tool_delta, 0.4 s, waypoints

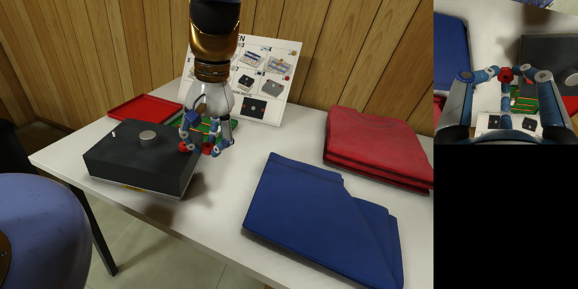R 1 280 368, 0 100 0, -70 0 71, 25, tips 0 -20 146, 18 10 146, -18 10 146. Camera 416, 4 60 80, 100 -7 0

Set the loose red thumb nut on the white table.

R489476574501500603485t500513494i482490490m519490490
